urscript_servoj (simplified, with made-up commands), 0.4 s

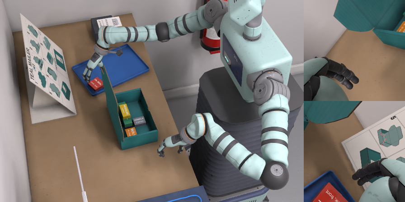R joints 43 36 -6 83 74 -91 16, 611 -282 871, 0 0 -100, 90 43 0, 72, tips 13 -3 105, 18 82 105, 4 82 105. L joints 40 77 -34 136 75 -86 83, 431 239 933, 0 0 -100, -98 18 0, 50, tips 13 -9 104, 18 -70 106, 3 -71 105. Torso joints 228. Base. Camera 792 1074 2307, -20 -61 -77, -96 29 2
right: servoj([0.7438, 0.6243, -0.1133, 1.4405, 1.2833, -1.5855, 0.2781])
right: rq_move(26)
right: set_thumb([0.013, -0.003, 0.105])
right: set_index([0.018, 0.082, 0.105])
right: set_middle([0.004, 0.082, 0.105])
left: servoj([0.6997, 1.3475, -0.6002, 2.3790, 1.3069, -1.4954, 1.4478])
left: rq_move(98)
left: set_thumb([0.013, -0.009, 0.104])
left: set_index([0.018, -0.070, 0.106])
left: set_middle([0.003, -0.071, 0.105])
set_torso([0.228])
set_base([0.000, 0.000, 0.0000])

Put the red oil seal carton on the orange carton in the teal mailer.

right: servoj([0.6940, 0.5953, -0.1233, 1.3999, 1.2258, -1.4800, 0.1854])
right: rq_move(57)
right: set_thumb([0.013, 0.002, 0.106])
right: set_index([0.017, 0.079, 0.106])
right: set_middle([0.004, 0.080, 0.105])
left: rq_move(97)
left: set_index([0.018, -0.070, 0.105])
